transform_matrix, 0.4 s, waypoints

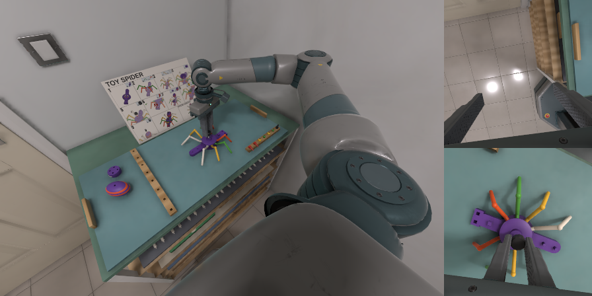R 557 -326 894, 0 0 -100, -29 96 0, 25. L 469 400 1034, 0 0 -100, 0 -100 0, 128. Base. Head -39 49. Camera 115 -49 1381, 51 -41 -76, -63 -78 0
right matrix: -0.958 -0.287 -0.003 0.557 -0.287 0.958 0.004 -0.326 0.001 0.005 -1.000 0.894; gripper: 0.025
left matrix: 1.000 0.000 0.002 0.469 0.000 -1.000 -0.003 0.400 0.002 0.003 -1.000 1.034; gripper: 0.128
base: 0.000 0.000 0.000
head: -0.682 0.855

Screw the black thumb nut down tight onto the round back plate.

right matrix: -0.951 -0.311 0.003 0.559 -0.311 0.951 0.001 -0.332 -0.003 0.000 -1.000 0.886; gripper: 0.000
left matrix: 0.996 -0.083 0.034 0.474 -0.082 -0.997 -0.008 0.369 0.034 0.005 -0.999 1.034; gripper: 0.050
head: -0.679 0.856
